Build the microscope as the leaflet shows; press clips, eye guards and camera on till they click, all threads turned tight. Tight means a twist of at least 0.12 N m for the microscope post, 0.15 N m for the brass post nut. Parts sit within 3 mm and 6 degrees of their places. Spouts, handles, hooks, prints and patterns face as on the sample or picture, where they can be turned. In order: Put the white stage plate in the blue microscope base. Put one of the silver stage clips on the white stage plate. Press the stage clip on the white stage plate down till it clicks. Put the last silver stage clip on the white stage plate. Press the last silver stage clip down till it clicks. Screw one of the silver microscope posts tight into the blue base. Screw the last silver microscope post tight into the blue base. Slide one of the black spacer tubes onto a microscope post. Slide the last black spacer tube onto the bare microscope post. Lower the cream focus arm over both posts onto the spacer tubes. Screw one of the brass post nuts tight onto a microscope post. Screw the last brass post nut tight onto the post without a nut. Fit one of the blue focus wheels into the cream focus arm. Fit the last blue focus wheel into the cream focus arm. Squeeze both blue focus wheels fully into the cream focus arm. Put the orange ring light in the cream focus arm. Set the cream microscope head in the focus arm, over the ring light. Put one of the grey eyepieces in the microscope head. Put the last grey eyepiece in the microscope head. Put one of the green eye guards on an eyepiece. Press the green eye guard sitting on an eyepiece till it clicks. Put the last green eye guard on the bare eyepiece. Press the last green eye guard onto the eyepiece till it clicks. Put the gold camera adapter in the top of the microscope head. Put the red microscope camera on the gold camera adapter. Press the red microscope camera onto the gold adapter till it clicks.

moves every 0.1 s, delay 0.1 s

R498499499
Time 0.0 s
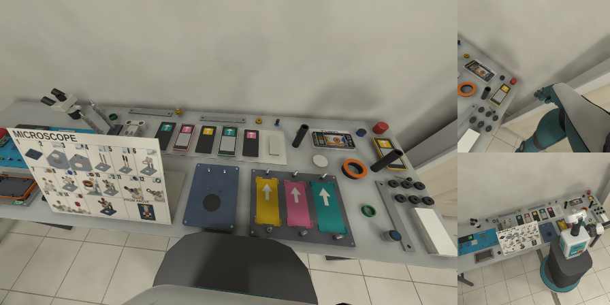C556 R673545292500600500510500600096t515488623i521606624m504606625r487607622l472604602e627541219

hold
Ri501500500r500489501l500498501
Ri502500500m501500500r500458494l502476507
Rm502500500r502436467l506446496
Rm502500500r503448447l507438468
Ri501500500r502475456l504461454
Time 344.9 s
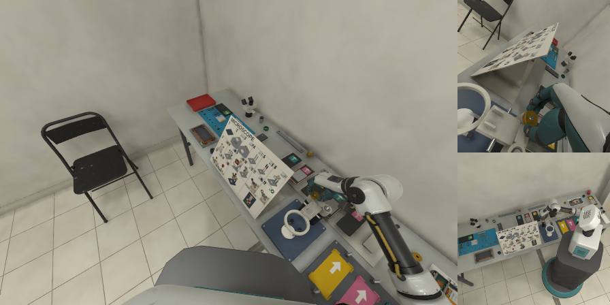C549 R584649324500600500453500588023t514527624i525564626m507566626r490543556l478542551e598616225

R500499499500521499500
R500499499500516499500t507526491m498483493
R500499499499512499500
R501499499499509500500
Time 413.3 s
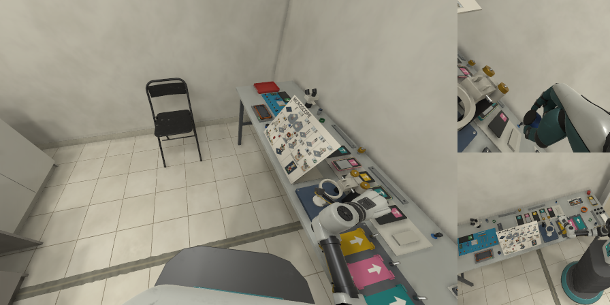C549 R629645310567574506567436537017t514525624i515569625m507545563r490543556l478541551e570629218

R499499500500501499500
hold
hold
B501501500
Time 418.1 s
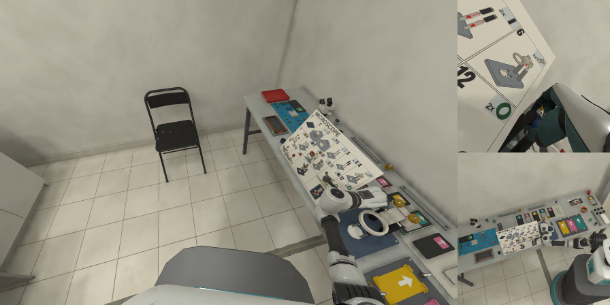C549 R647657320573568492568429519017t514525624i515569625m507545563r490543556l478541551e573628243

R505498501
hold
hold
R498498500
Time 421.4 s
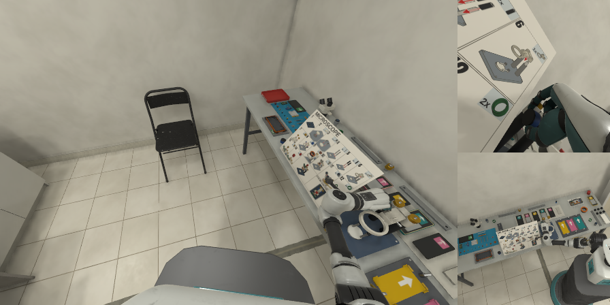C549 R649658318573568491568429519014t513526624i523566625m507545563r490543556l478541551e575628242

R502498495
R502498495t507529490i497472488
hold
hold
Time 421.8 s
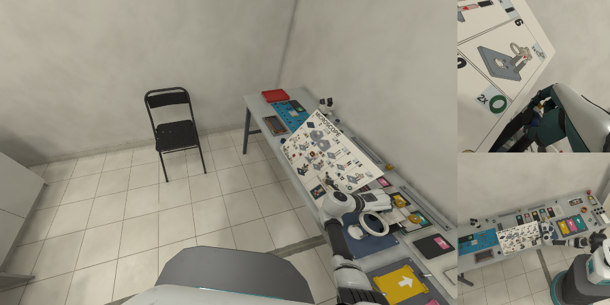C549 R650658317574567491567429520014t516526624i527566625m507545563r490543556l478541551e575628240

Rt506530489i493472487
hold
R501498499t507527491i492473489
R500498500500501500500t507523493i493477491
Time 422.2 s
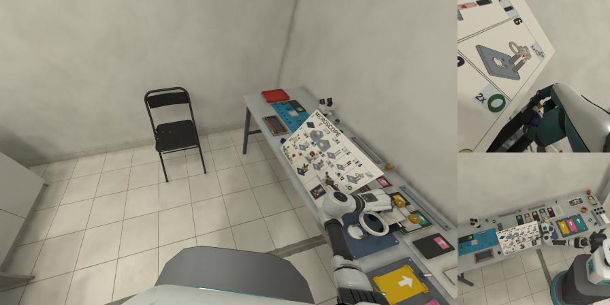C549 R650658317574567491567429520015t517526624i525566625m507545563r490543556l478541551e575628240

R500499500t506519494i496481493
Rt501516496i502485496
R498501499t500514496i502486496
Rt498512497i502486496
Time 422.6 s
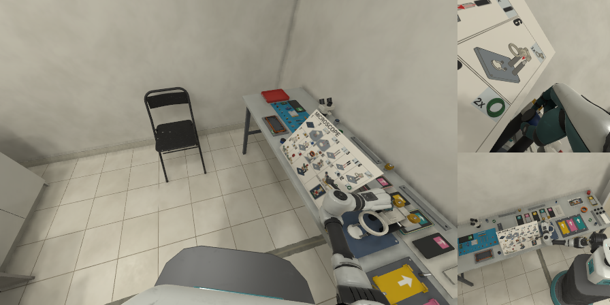C549 R650657318574567491567429520015t522527624i514569625m507545563r490543556l478541551e575628242

Rt498511498i502486497
Rt498509498i502487497
Rt500504499i501494499
Rt501500500i500500499
Rt501498500i500502500
R499499499t501496500i500504500
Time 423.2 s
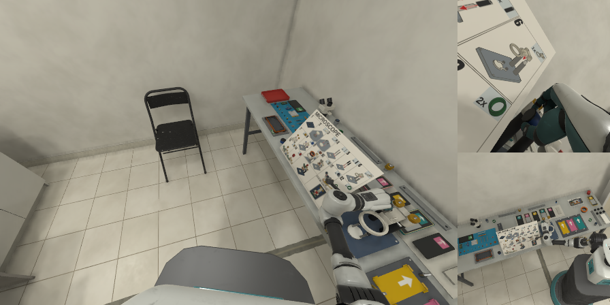C549 R650657318574567491567429519016t521527624i514572625m507545563r490543556l478541551e575628242

Rt500495500
R499498500501500500500
Rt499497500m500499502r500499501l500499501
Rt496498500m500499505r500499502
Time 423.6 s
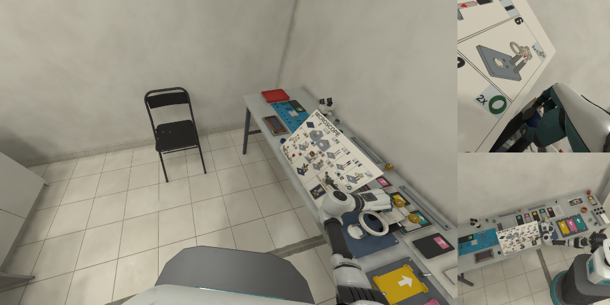C549 R650658318573567491568429519023t521522624i514575625m507545563r490543556l478541551e575628242

Rt495498500m500499506r500498506l500499504
Ri501499500m500500506r500499505l501499503
Rt497498500m500500506r500499503l501499506
Rm500499505r500498503
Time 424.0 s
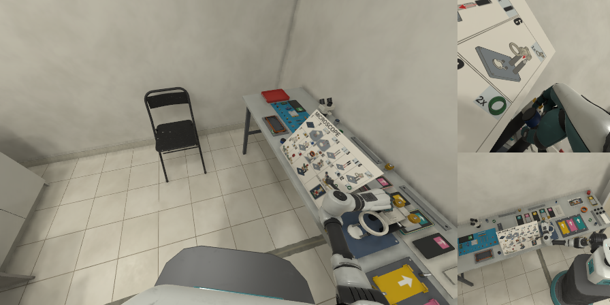C549 R650658318573567491568429519024t517521624i514575625m507544569r490541561l478540554e575628241

Rr500498503l501500504
Rr500499503
R498499500
R498500499r500501501l500500501
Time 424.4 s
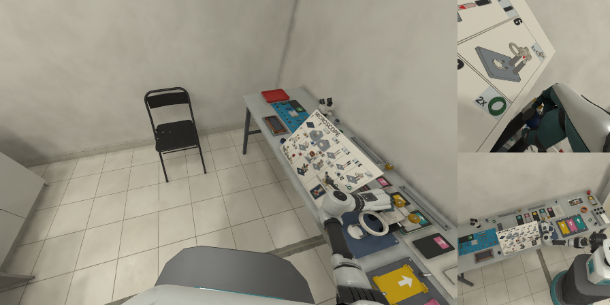C549 R650658318573567491568429519024t515519624i515574625m507543574r490539564l479539559e575628242

Rr500501501
R498500499
Rr500500501
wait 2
R491491501
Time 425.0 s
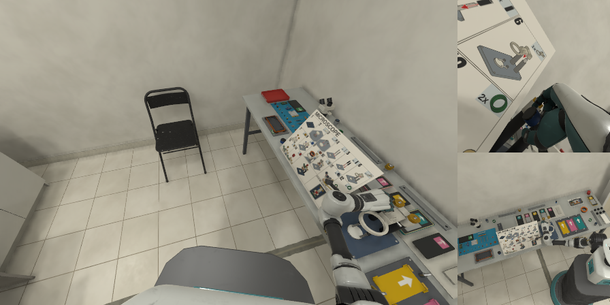C549 R649658318573567491568429519025t515519624i515575626m507543574r491540566l479539560e575628241

R483482502
R478475503i500498500
R481473503
R487474502i499500500m500500501
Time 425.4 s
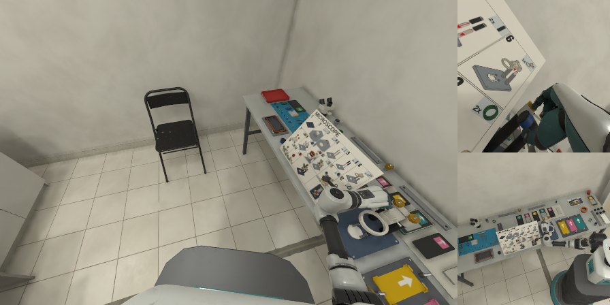C549 R643652318573567491568429519024t515519624i515574625m507543574r491540566l479539560e572629240

R494478501i500501500
R498486500
hold
hold
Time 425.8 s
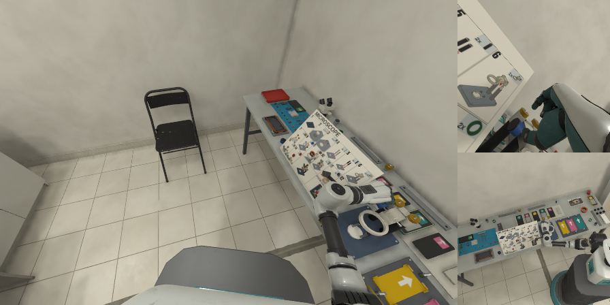C549 R641645319573567491568429519025t515519624i515575626m507543574r491540566l479539560e572629240

hold
Ri500501500
Rt499493501i501509501m499501511
Rt499482501i504518501m498513533
Rt500473500i507526499m499542547
Rt500475498m500555539
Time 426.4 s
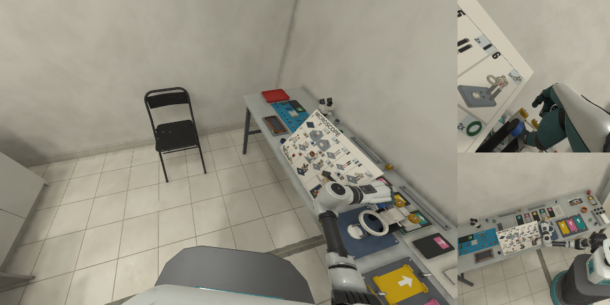C549 R641645319573567491568429519044t515508625i517588627m505547597r491540566l479539560e572629240

Ri505514498m502550518
Rm501529503
Rm501512499
hold
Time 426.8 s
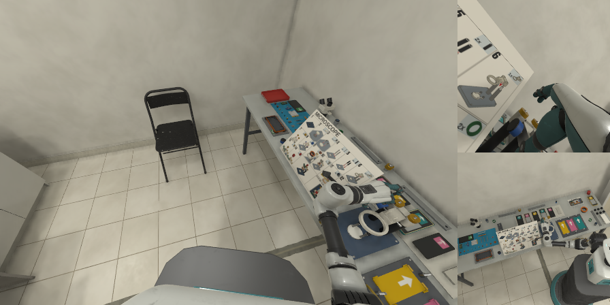C549 R641645319573567491568429519096t515488623i523606624m506604626r491540566l479539560e572629240

R499490500t500511501i500484501m500489499
R499475500m500488500
R494463505501498502500t500515501i500487500m500488500
R485459513503495506500t500512500i500489500m500488500
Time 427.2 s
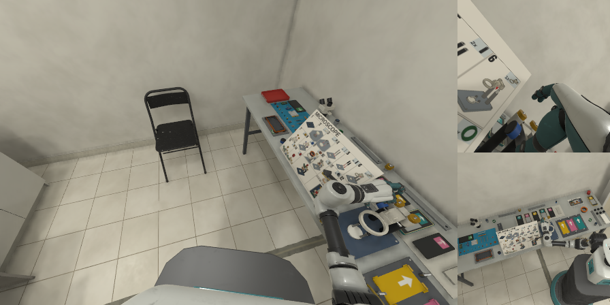C549 R641640319573567491568429519080t515498624i523591625m506596625r491540566l479539560e573629240

R477467523506491510500t500513500i500488500m500488500
R471480529508489513500t500512500i500494500m500488500
R470492531508488514500t500505500i500495500m500495500
R471497529508488513500t500503500m500495500
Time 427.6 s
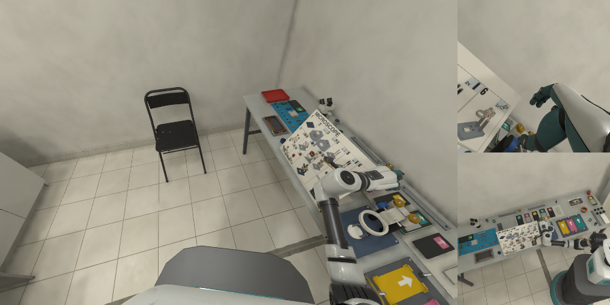C549 R632630328563577505575437522054t515512624i524581625m506582625r491540566l479539560e569629245

R476497524507490510500t500499500i500499500m500499500
R482498517505493508500t501512499i500494500m500493499r500501499l500500499
R488498511503495505500t500502500i500499500m500498500r500501500l500499500
Rt501516498i499491499m500492498r500501499l500500499
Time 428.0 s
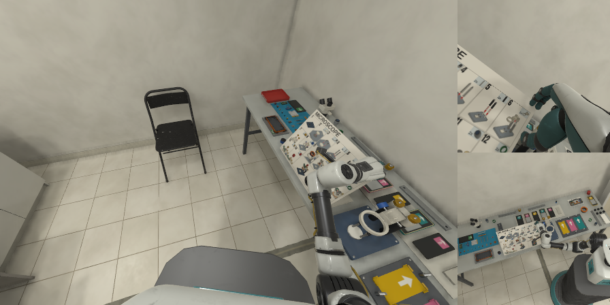C549 R624630337552583517579445526049t515515624i524578625m506579625r491540566l479539560e565630247

Rt500496500i500502500m500501500r500500501l500500501
hold
Rm500504501
hold
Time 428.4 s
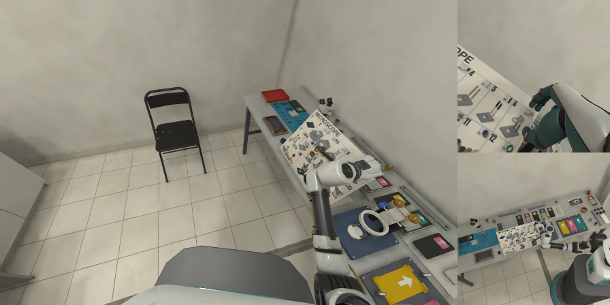C549 R623630338550584519580446527044t515518624i523577625m506577625r491540566l478539560e565630248

B503501501
B508502501
B514504502
B519506503
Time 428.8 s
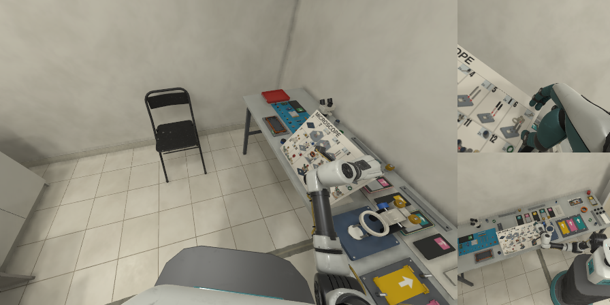C549 R623630338550584520580446527047t515516624i523578625m506578625r491540566l478539560e564630250

B525508504
B531510505
R499499502 B536512505
B539513506
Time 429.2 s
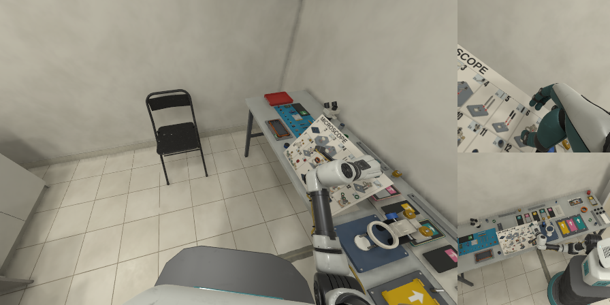C549 R623630338550584520580446527047t515516624i523578625m506578625r491540566l478539560e564630251

B542514507
B546515507
B549516507
B551516508
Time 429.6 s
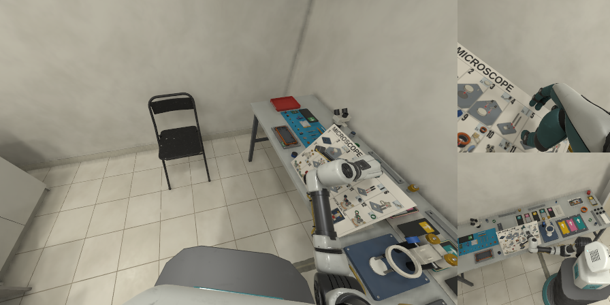C549 R623630338550584520580446527047t515516624i523578625m506578625r491540566l478539560e564630251

B553517509
B553517509
B554517508
B553517508
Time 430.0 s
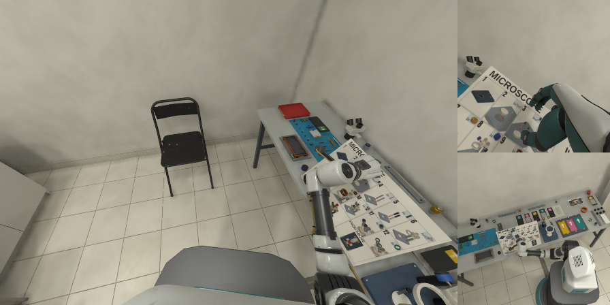C549 R623630338550584519580446527047t515516624i523578625m506578625r491540566l478539560e564630250

B552517508
B550516508
B547515507
B545514507
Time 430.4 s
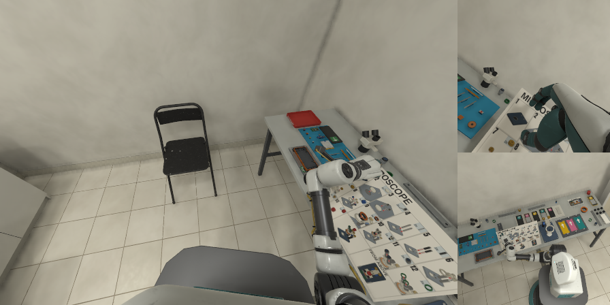C549 R623630338550584519580446528047t515516624i523578625m506578625r491540566l478539560e565630247

B541513507
B537512506
B532511505
B527509504
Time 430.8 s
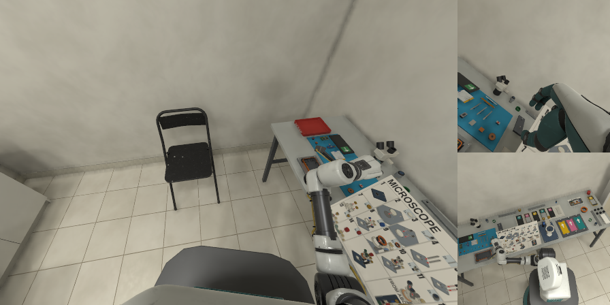C549 R623630338550584519580446527047t515516624i523578625m506578625r491540566l478539560e564630248

B522507503
B517505502
B511503502
B505501501
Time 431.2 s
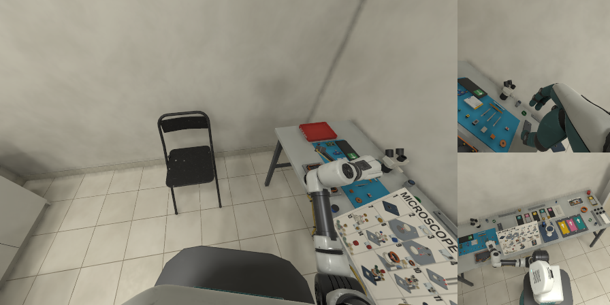C550 R623630337550584519580446527047t515516624i523578625m506578625r491540566l478539560e565630247

hold
hold
hold
hold
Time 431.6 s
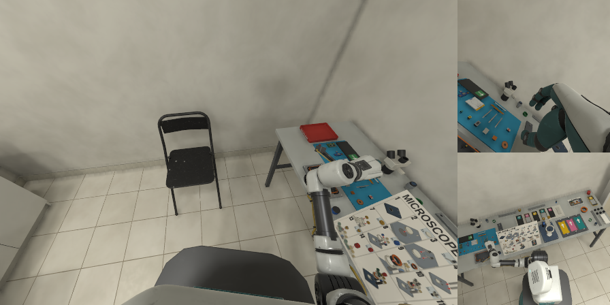C549 R623630338550584519580446527047t515516624i523578625m506578625r491540566l478539560e565630247

hold
R500512497496498503500
R501527494492496506500
R502541490487494509500
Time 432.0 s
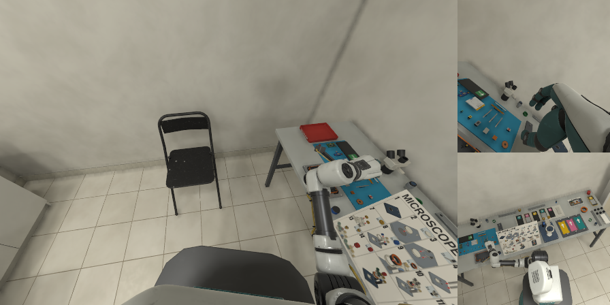C549 R623633337548586518580449530047t515516624i523578625m506578625r491540566l478539560e566630246

R502547489485493510500
R503551488484492511500
R502552489484492511500
R502552489484493511500
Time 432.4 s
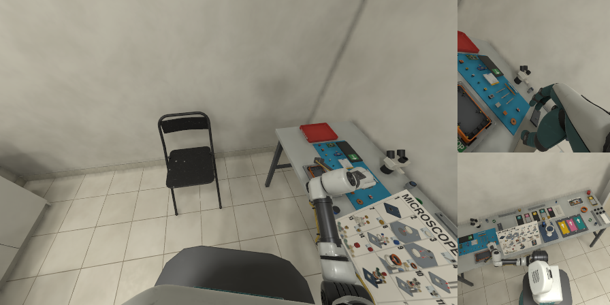C549 R624649334537593506582464544047t515516624i523578625m506578625r491540566l478539560e568630243

R502551489485493511500
R502549489486493510500
R502544490487493509500
R501533493490495507500
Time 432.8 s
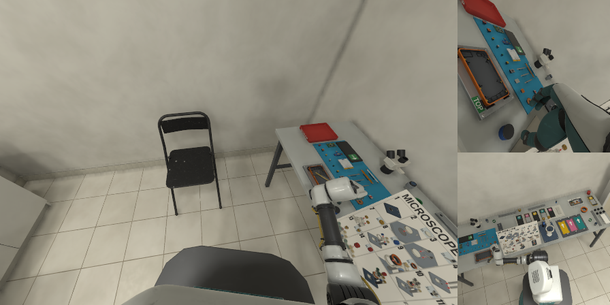C549 R625672328522597487581489558047t515516624i523578625m506578625r491540566l478539560e571629243

R501523495492497506500
R500511498496498503500
hold
hold
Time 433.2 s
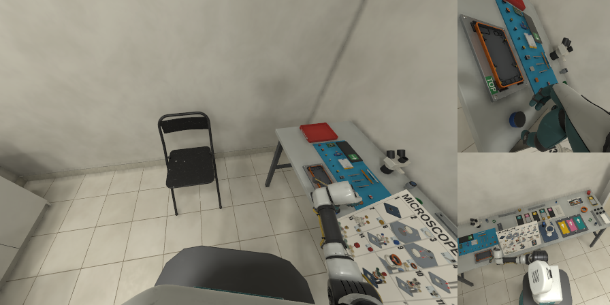C549 R625681326516596479578500562047t515516624i523578625m506578625r491540566l478539560e571628245

R499498499
hold
hold
R499506500
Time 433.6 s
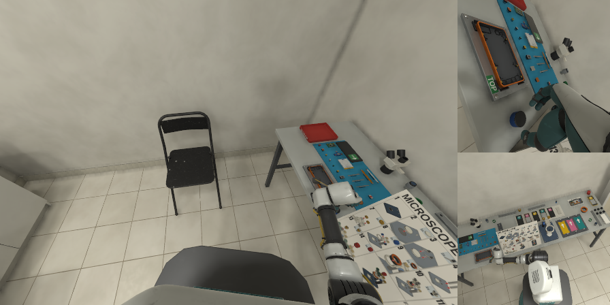C549 R625681326516596479578500562047t515516624i523578625m506578625r491540566l478539560e572629245

R499513500
R499518500
R500517500
R499516499
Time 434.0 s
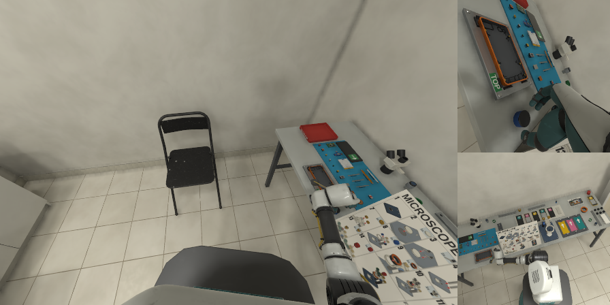C549 R625686326516596479578500562047t515516624i523578625m506578625r491540566l478539560e570629246

R499513499
R499507500
R499502500501500500500
hold
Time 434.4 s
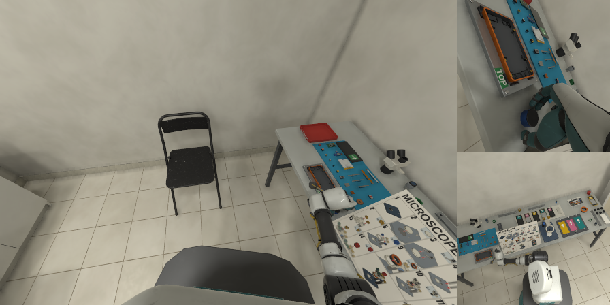C549 R625691326516596479578500562047t515516624i523578625m506578625r491540566l478539560e570629247

hold
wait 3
R500498500
hold
hold
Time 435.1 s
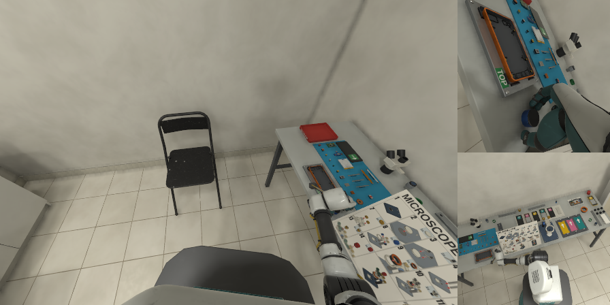C549 R625691326516597480578500562047t515516624i523578625m506578625r491540566l478539560e570629246

hold
Rt500505500i500495500m500495500
hold
Rt500505500i500495500
Rt500504500i500495500m500495500
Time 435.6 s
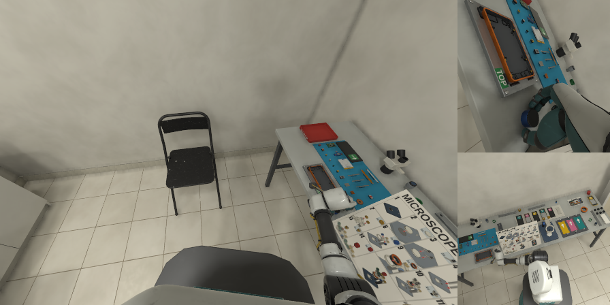C549 R625691326516597480578500562038t515520624i523573625m506573625r491540566l478539560e570629246

Rt500503500i500495500
Rt500503500i500495500m500495500
Rt500503500i500495500m500495500
Rt500504500i500495500
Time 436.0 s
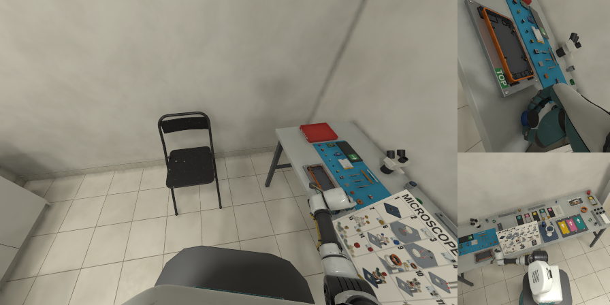C549 R625691326516597480578500562029t515523624i524567626m506568625r491540566l478539560e570629246

Rt500499500i500497500m500495500
Rt500502500m500499500l501500499
Rt500506499i500498499m500499499r499500498l501500497
Rt500508499r499500497
Rt500508499i500497499m500497499
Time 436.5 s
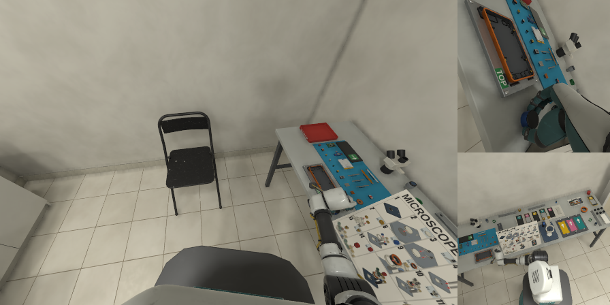C549 R625691326516597480578500562027t515523624i524566626m506566625r490540565l479539558e570629246

Rr500500497l500500497
Rt501506499i499496499r500500497
hold
Rr500501498l500501498
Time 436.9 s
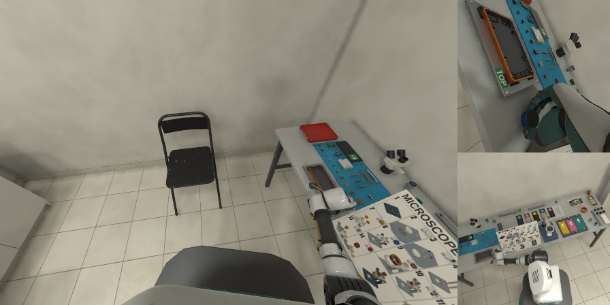C549 R625691326516597480578500562027t515524625i524566625m506566625r490540561l479539555e570629246

hold
R499495500
R499489500
R499478499
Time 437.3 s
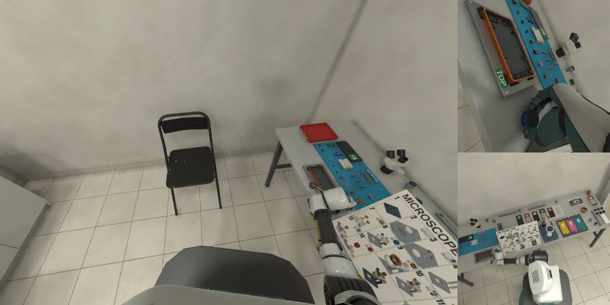C549 R625690326516597480578500562027t516524625i524566625m506566625r490541560l478540554e570629246

R499467499500501501500
R499456498500503504500
R498450498500507509500
R497449497501510514500
